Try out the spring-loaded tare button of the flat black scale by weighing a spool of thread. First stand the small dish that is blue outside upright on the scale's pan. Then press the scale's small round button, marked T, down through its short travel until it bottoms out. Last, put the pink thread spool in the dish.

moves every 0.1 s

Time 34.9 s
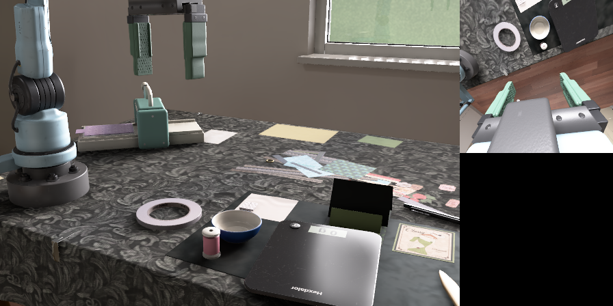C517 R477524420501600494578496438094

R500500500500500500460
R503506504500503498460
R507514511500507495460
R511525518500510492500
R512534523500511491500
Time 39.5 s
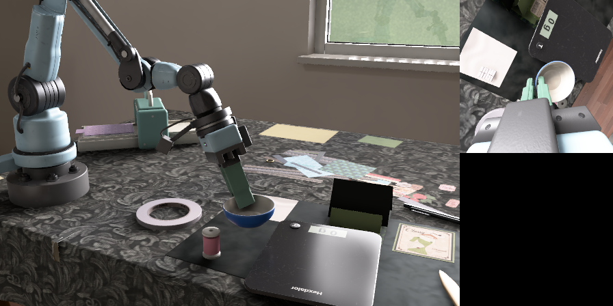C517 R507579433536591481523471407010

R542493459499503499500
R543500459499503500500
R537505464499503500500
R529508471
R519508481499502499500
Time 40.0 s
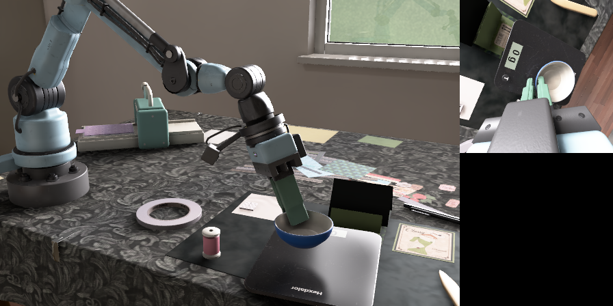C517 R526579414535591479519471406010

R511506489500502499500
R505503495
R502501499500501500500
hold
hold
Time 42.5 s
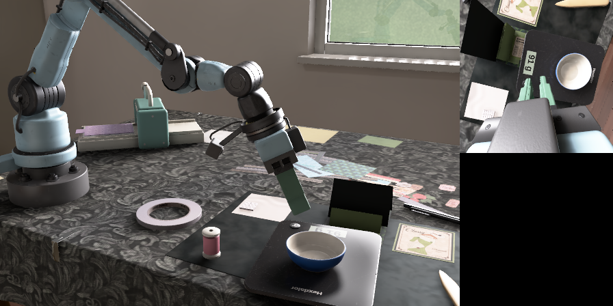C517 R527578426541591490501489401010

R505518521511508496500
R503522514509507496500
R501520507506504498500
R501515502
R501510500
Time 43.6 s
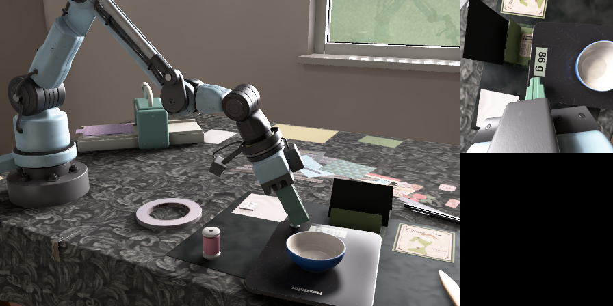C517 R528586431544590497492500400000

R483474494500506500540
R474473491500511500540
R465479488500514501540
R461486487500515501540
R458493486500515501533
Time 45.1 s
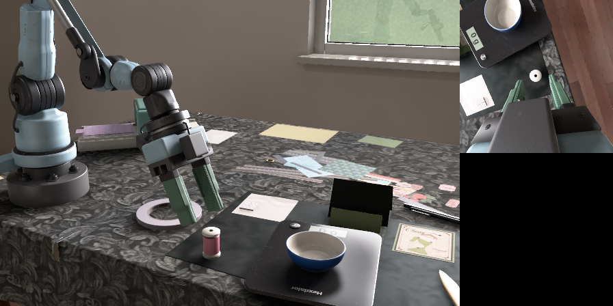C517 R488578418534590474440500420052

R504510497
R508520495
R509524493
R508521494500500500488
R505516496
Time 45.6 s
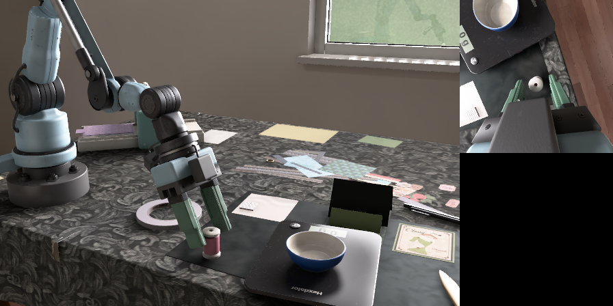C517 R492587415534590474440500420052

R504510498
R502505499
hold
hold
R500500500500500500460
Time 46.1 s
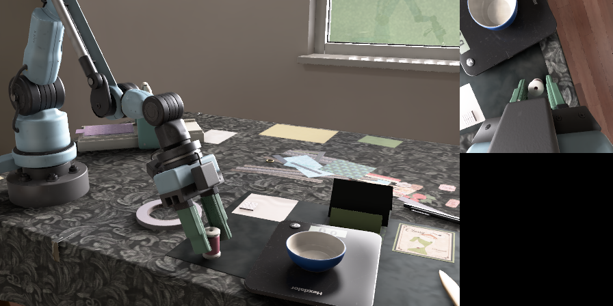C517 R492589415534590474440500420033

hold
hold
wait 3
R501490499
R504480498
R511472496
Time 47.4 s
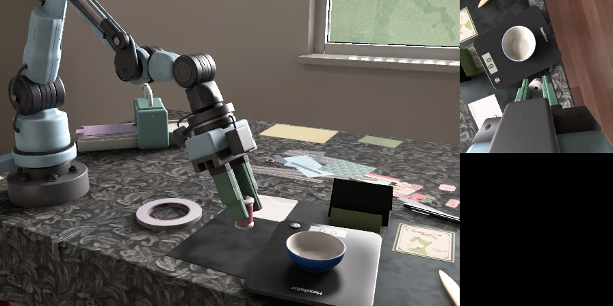C517 R507573410534591476442500419026

R540497485500498499500
R540500486500498500500
R538503486499498500500
R534505488499498500500
R525506491500498499500
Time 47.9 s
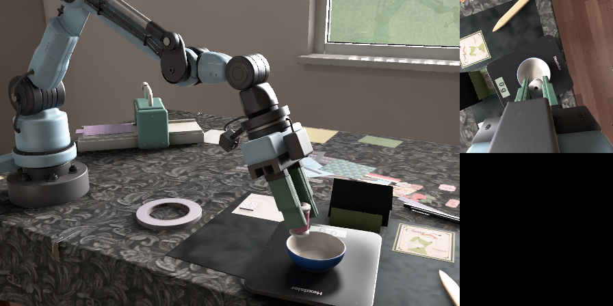C517 R526573403535591476445499417026

R516504495500498499500
R507502497
hold
R500500500
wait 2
R500506500
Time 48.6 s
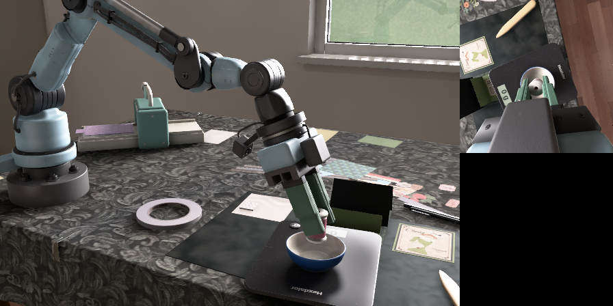C517 R530574401536590477446500416026

R499513500
R499517500
R499516500
R500512500
R500508500500500500514
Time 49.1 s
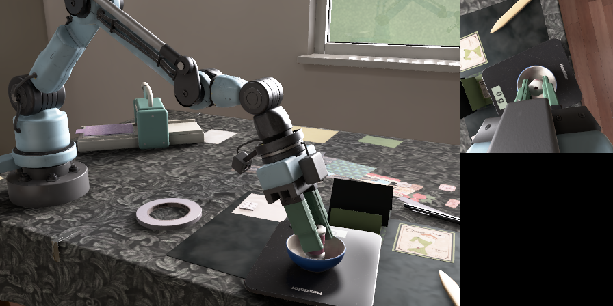C517 R530581401536590477446500416026

R500504500
hold
hold
hold
hold
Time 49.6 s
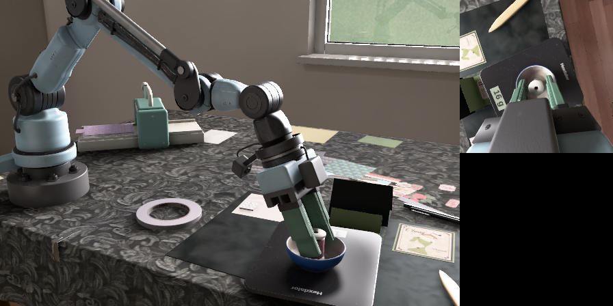C517 R530582401536590477446500416040

R499491501
R497481502500500500520
R495473504
R494470504
R492468505
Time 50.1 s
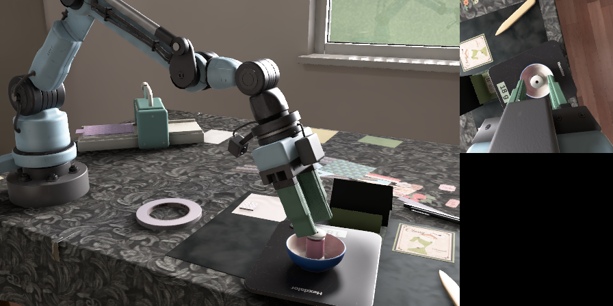C517 R528573402536590477446500416053

R491469505
R492475505
R493481504
R496489503
hold
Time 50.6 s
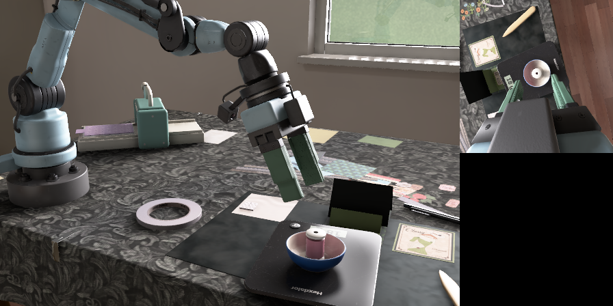C517 R525561405536590477446500416060

hold
hold
hold
hold
hold
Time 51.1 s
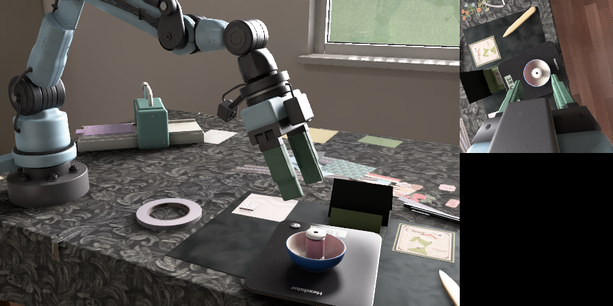C517 R525561405536590477446500416060

hold
hold
hold
hold
hold
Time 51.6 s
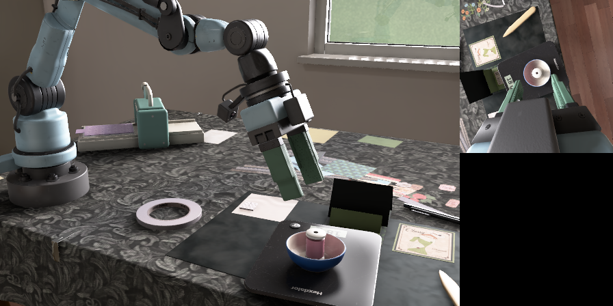C517 R525561405536590477446500416060

done
